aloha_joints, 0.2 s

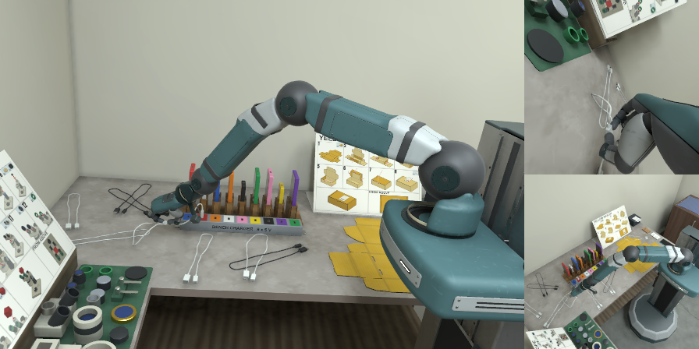R joints 36 73 69 -10 -39, 645 -434 67, 0 -46 -89, 99 -10 5, 2, tips 18 34 106, 18 58 108, 7 45 62. Torso joints 767. Base. Camera 481 743 707, -9 -93 -37, -99 5 10
[0.626, 1.278, 1.208, -0.170, -0.677, 0.02, 0.018, 0.034, 0.106, 0.018, 0.058, 0.108, 0.007, 0.045, 0.062, 0.767, 0.000, 0.000, 0.000]

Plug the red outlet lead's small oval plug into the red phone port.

[0.631, 1.269, 1.185, -0.100, -0.581, 0.00, 0.019, 0.044, 0.101, 0.020, 0.049, 0.103, 0.007, 0.045, 0.062, 0.767, 0.000, 0.000, 0.000]
